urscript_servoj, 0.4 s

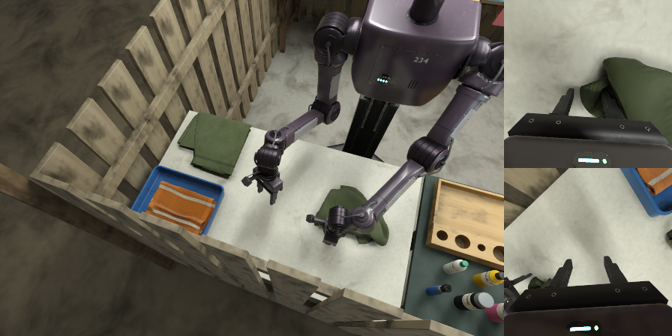R joints 8 -7 24 106 -29 -97 34, 501 -312 142, 26 0 -97, -49 -86 -13, 60. L joints 42 -12 -32 36 -50 -73 -10, 533 -49 19, -1 0 -100, -100 1 1, 53. Torso joints 828. Base. Camera 885 -120 1211, -39 -24 -89, -35 93 -9
servoj([0.1404, -0.1224, 0.4191, 1.8466, -0.4997, -1.7017, 0.5941]) # right
rq_move(116) # right
servoj([0.7408, -0.2128, -0.5584, 0.6298, -0.8769, -1.2679, -0.1705]) # left
rq_move(133) # left
set_torso([0.828])
set_base([0.000, 0.000, 0.0000])

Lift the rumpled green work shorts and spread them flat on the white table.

servoj([0.1417, -0.1220, 0.4188, 1.8453, -0.4994, -1.7022, 0.5943]) # right
servoj([0.7349, -0.2064, -0.5690, 0.6384, -0.8716, -1.2584, -0.1700]) # left
rq_move(152) # left
